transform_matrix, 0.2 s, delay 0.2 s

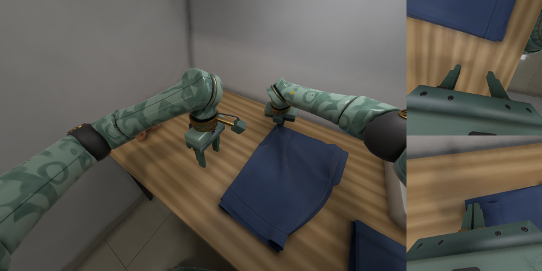R 714 -276 812, 26 -38 -89, -49 -84 22, 2. L 451 21 891, -7 -13 -99, -86 50 -1, 60. Base. Head 7 47. Camera 195 9 1259, 67 8 -74, 12 -99 0
right matrix: 0.829 -0.493 0.263 0.714 -0.379 -0.842 -0.384 -0.276 0.411 0.219 -0.885 0.812; gripper: 0.002
left matrix: -0.500 -0.864 -0.068 0.451 -0.854 0.504 -0.129 0.021 0.145 -0.006 -0.989 0.891; gripper: 0.060
base: 0.000 0.000 0.000
head: 0.120 0.828

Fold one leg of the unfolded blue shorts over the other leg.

right matrix: 0.818 -0.499 0.286 0.720 -0.395 -0.849 -0.352 -0.266 0.418 0.175 -0.891 0.809; gripper: 0.000
left matrix: -0.500 -0.864 -0.069 0.451 -0.854 0.504 -0.129 0.022 0.146 -0.006 -0.989 0.891
